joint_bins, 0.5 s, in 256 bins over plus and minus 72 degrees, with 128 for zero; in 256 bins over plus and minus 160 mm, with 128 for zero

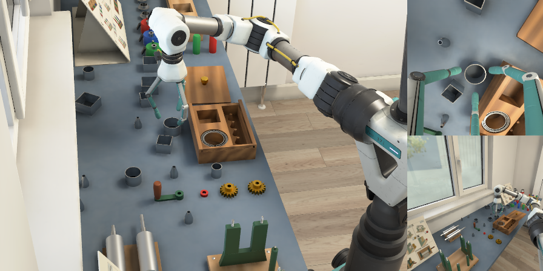R joints -50 79 83 99 -93 111 27, 383 -572 66, 0 0 -100, -87 49 0, 66, tips 0 -40 200, 34 20 199, -34 20 199. Torso joints 192. Base. Camera 1200 736 1287, -44 -62 -64, -83 56 3

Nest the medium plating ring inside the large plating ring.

127 126 123 129 127 122 128 90 128 130 128 127 127 128 129 127 128 128 128 128 128
